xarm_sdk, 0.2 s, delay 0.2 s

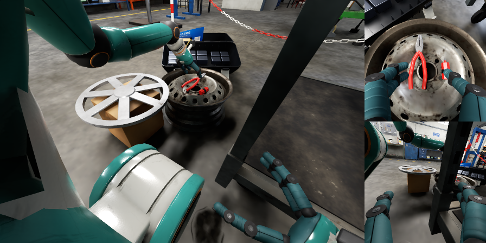R 315 2 285, 28 96 -7, 95 -27 14, 126, tips 0 -75 146, 12 74 147, -12 74 147. L 719 400 248, 56 -11 -82, -20 -98 0, 71, tips 0 46 146, 12 -42 147, -12 -42 147. Head 37 46. Camera 161 49 562, 55 42 -72, 60 -80 0
right.set_servo_cartesian([315.1, 1.6, 285.0, 116.5, -80.9, 137.3])
right.set_gripper_position(850)
right.move_thumb(0.0, -74.9, 145.6)
right.move_index(11.5, 73.6, 146.7)
right.move_middle(-11.5, 73.6, 146.7)
left.set_servo_cartesian([718.6, 399.7, 248.0, 179.8, -35.1, -11.2])
left.set_gripper_position(478)
left.move_thumb(0.0, 46.3, 146.1)
left.move_index(11.5, -41.7, 146.9)
left.move_middle(-11.5, -41.7, 146.9)
head.move(37.1, 46.0)

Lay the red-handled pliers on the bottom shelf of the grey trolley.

right.set_servo_cartesian([315.1, 1.5, 284.9, 116.4, -80.9, 137.4])
left.set_servo_cartesian([750.1, 417.4, 242.0, 180.2, -31.8, -10.1])
left.set_gripper_position(391)
left.move_thumb(0.0, 36.0, 145.0)
left.move_index(11.5, -35.4, 146.3)
left.move_middle(-11.5, -35.4, 146.3)
